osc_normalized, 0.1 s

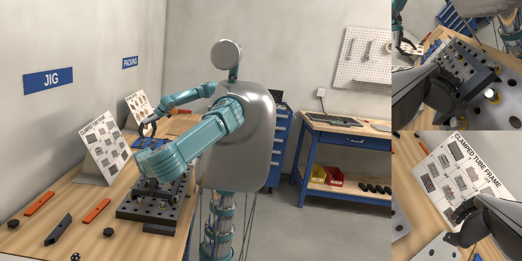R 462 -300 168, 0 0 -100, 94 35 0, 30, tips 15 24 124, 24 70 125, 7 70 125. L 307 150 89, 1 0 -100, 0 100 0, 20, tips 15 -29 124, 24 -64 125, 7 -64 126. Base. Camera 47 1239 733, 9 -95 -30, -99 -12 10

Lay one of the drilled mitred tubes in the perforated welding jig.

[0.000, 0.000, 0.000, 0.000, 0.000, 0.000, 0.38, 0.000, 0.000, 0.000, 0.000, 0.000, 0.000, 0.000, 0.000, 0.000, 0.000, 0.001, -0.011, -0.004, -0.020, 0.001, 0.90, 0.000, 0.000, 0.000, 0.000, 0.000, 0.000, 0.000, 0.000, 0.000, 0.000, 0.000, 0.000]
